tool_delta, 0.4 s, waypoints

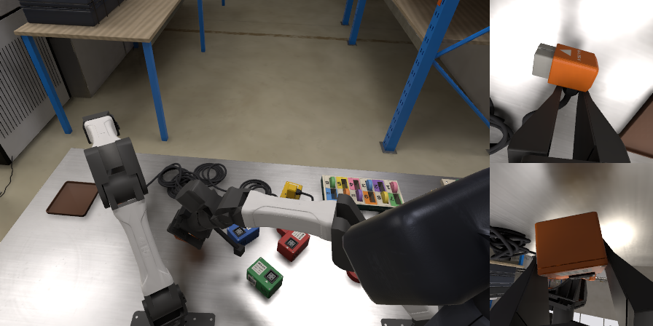R -124 759 532, -56 73 39, -34 23 -91, 58. L -351 752 626, 6 100 -7, -100 6 -7, 18. Camera 817, 1 68 73, 100 -2 0

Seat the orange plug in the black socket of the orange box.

R496458476519494466490 L538441476509504457490
